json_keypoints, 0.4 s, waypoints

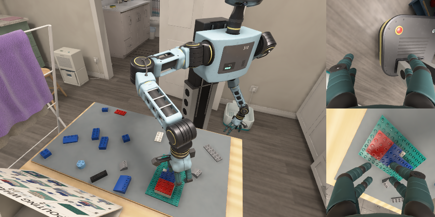R 436 -491 915, 1 4 -100, -99 14 -1, 38, tips 18 -27 131, 19 27 131, -19 27 131, -19 -27 131. L 59 268 469, 0 -17 -98, 0 -98 17, 112, tips 19 66 131, 19 -66 131, -19 -66 131, -19 66 131. Base. Camera 722 -704 1499, -70 35 -62, 43 90 3
{"right": {"points": [434.1, -495.9, 1034.7, 464.5, -494.7, 915.1, 406.8, -486.5, 914.7], "thumb": [18.5, -27.3, 131.0], "index": [18.6, 27.3, 131.1], "middle": [-18.6, 27.2, 131.0], "ring": [-18.6, -27.1, 130.8]}, "left": {"points": [58.8, 289.0, 587.3, 58.7, 203.1, 480.6, 58.4, 332.8, 457.6], "thumb": [18.6, 66.1, 131.1], "index": [18.6, -66.1, 131.1], "middle": [-18.6, -66.1, 131.1], "ring": [-18.6, 66.1, 131.1]}, "base": [0.0, 0.0, 0.000]}

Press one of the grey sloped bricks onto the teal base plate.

{"right": {"points": [436.6, -462.0, 1037.4, 445.6, -430.7, 918.3, 405.4, -472.5, 918.4], "thumb": [18.5, -28.1, 130.8], "middle": [-18.6, 27.3, 130.9], "ring": [-18.6, -27.3, 130.8]}, "left": {"points": [58.2, 289.5, 586.8, 58.1, 203.7, 480.2, 57.8, 333.3, 457.1], "index": [18.6, -66.1, 131.0], "middle": [-18.6, -66.1, 131.0], "ring": [-18.6, 66.1, 131.0]}, "base": [-0.1, -0.1, 0.000]}
